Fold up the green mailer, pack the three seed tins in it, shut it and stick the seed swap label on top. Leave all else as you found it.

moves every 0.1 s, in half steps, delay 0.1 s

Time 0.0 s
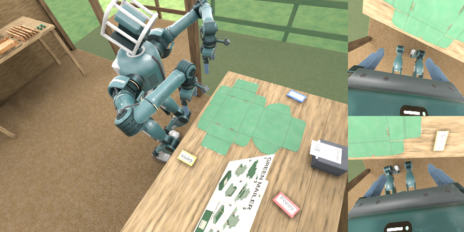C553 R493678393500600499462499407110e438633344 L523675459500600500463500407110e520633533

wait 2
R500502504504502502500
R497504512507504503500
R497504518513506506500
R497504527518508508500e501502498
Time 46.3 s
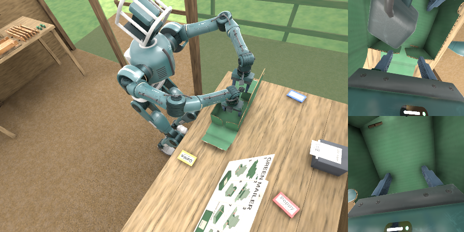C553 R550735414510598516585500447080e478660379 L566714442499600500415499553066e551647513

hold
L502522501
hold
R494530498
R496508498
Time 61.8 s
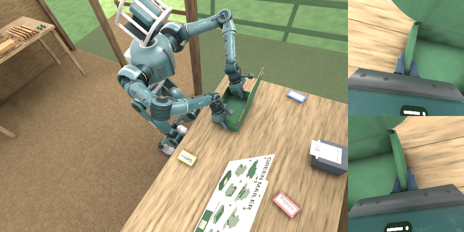C553 R539733390534591476448497415010e464649367 L571727438537590478447501415009e551646518

L502530501508498497508
L502540501
L500544500505500498508
L500548500
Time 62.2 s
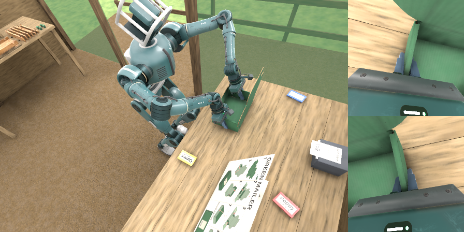C553 R539733390534591476448497415010e464649367 L572729438538590478447501415011e551647517

L500546500
L499542497505502498508
hold
L501538498
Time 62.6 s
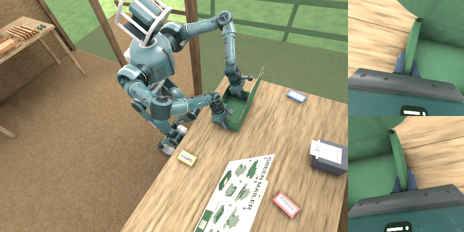C553 R539733390534591476448497415010e464649367 L572731438537591479447502415011e551648516

R500512496496500498520 L501534498502500496519
R501504498500500496500 L501514498497500497500
R502490501504500495500 L501488498496498500500
R497452503507500503500 L497450501499498506500e494470515
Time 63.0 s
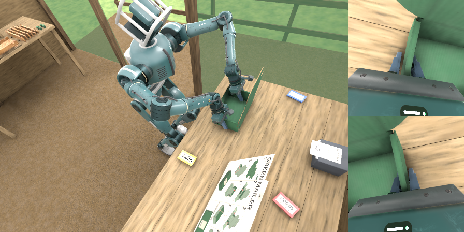C553 R539733389535591476448498415020e464649367 L571731438536591479447502415029e551648516

R489412506510500513500e478452499 L492410503506500511500e489452515
R485394509512500518500e481448503 L486394507510500517500e488452512
R482402507512496518500e480458502 L486404513512504518500
R458438497505476518500 L480438535512524514500
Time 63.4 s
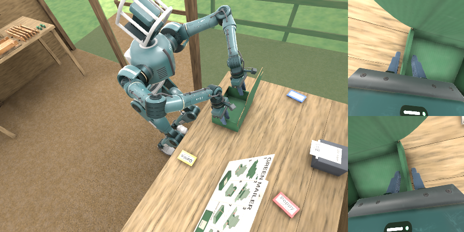C553 R537717391527595483447500415030e460641366 L570715439527595483447500415030e550640520

R432470486499452513500 L476470561512544507500
R421486481498442510500 L472488575511554505500
R421490481498440510500 L470492579511558505500
R419492480495440511500e428504471 L472492579511560505500e490504578
